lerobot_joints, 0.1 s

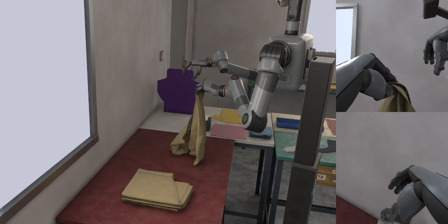R joints 23 36 -36 116 2 -56 47, 627 -90 472, 46 13 -88, 85 21 48, 47, tips 17 14 123, 26 78 125, 6 78 125, -15 76 121. L joints 1 24 -47 128 120 64 -76, 505 11 425, 81 -30 -50, -58 -54 -61, 0, tips 14 -40 124, 24 -52 125, 6 -52 125, -13 -47 121. Torso joints 945. Base. Camera -267 1720 911, 47 -82 -32, -86 -50 3
{"right_j1.pos": 22.8, "right_j2.pos": 36.4, "right_j3.pos": -36.5, "right_j4.pos": 115.9, "right_j5.pos": 1.6, "right_j6.pos": -55.6, "right_j7.pos": 47.1, "right_grip.pos": 49, "right_thumb_x.pos": 16.7, "right_thumb_y.pos": 14.3, "right_thumb_z.pos": 123.5, "right_index_x.pos": 26.4, "right_index_y.pos": 77.9, "right_index_z.pos": 124.6, "right_middle_x.pos": 5.6, "right_middle_y.pos": 77.8, "right_middle_z.pos": 124.7, "right_ring_x.pos": -15.2, "right_ring_y.pos": 76.4, "right_ring_z.pos": 121.4, "left_j1.pos": 0.8, "left_j2.pos": 23.7, "left_j3.pos": -47.3, "left_j4.pos": 128.5, "left_j5.pos": 120.3, "left_j6.pos": 63.7, "left_j7.pos": -76.3, "left_grip.pos": 0, "left_thumb_x.pos": 14.3, "left_thumb_y.pos": -39.6, "left_thumb_z.pos": 124.1, "left_index_x.pos": 23.9, "left_index_y.pos": -51.8, "left_index_z.pos": 125.3, "left_middle_x.pos": 5.6, "left_middle_y.pos": -52.2, "left_middle_z.pos": 125.0, "left_ring_x.pos": -12.6, "left_ring_y.pos": -47.2, "left_ring_z.pos": 120.5, "t1.pos": 944.5, "forward.pos": 0.0, "left.pos": 0.0, "turn_left.pos": 0.0}

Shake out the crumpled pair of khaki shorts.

{"right_j1.pos": 22.8, "right_j2.pos": 36.3, "right_j3.pos": -36.5, "right_j4.pos": 115.9, "right_j5.pos": 1.5, "right_j6.pos": -55.6, "right_j7.pos": 47.1, "right_grip.pos": 47, "right_thumb_x.pos": 16.8, "right_thumb_y.pos": 15.6, "right_thumb_z.pos": 123.6, "right_index_x.pos": 26.0, "right_index_y.pos": 77.8, "right_index_z.pos": 124.3, "right_middle_x.pos": 5.6, "right_middle_y.pos": 77.8, "right_middle_z.pos": 124.6, "right_ring_x.pos": -15.5, "right_ring_y.pos": 77.3, "right_ring_z.pos": 121.2, "left_j1.pos": 0.8, "left_j2.pos": 23.7, "left_j3.pos": -47.3, "left_j4.pos": 128.6, "left_j5.pos": 120.2, "left_j6.pos": 63.6, "left_j7.pos": -76.2, "left_grip.pos": 0, "left_thumb_x.pos": 21.2, "left_thumb_y.pos": -73.5, "left_thumb_z.pos": 107.1, "left_index_x.pos": 21.9, "left_index_y.pos": -30.9, "left_index_z.pos": 115.4, "left_middle_x.pos": 5.6, "left_middle_y.pos": -41.4, "left_middle_z.pos": 119.0, "left_ring_x.pos": -13.1, "left_ring_y.pos": -47.0, "left_ring_z.pos": 120.4, "t1.pos": 944.6, "forward.pos": 0.0, "left.pos": 0.0, "turn_left.pos": 0.0}
